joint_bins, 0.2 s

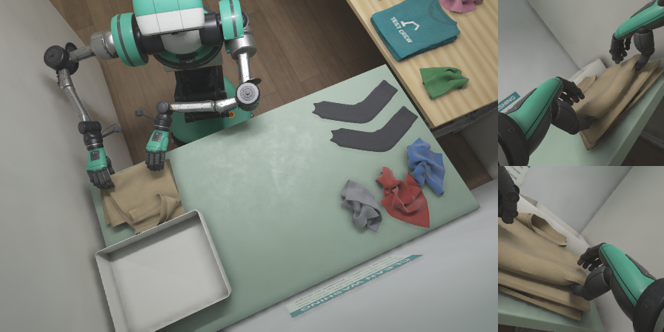R joints -10 79 19 119 -152 22 -128, 601 -360 71, 60 8 -80, 79 10 60, 43, tips 15 18 124, 21 76 125, 4 76 125, -12 76 121, -27 78 109. L joints 95 6 -93 102 5 -78 89, 555 -184 73, 57 -20 -80, -76 24 -60, 43, tips 15 -18 124, 21 -76 125, 4 -76 125, -13 -75 121, -28 -78 109. Torso joints 133. Base. Camera 963 162 1206, -29 2 -96, 15 99 -2

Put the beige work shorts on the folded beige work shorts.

122 127 137 130 134 130 123 114 128 128 128 128 128 128 128 128 128 128 128 128 128 128 128 129 128 130 131 130 125 127 113 128 128 128 128 128 128 128 128 128 128 128 128 128 128 128 128 128 128 128
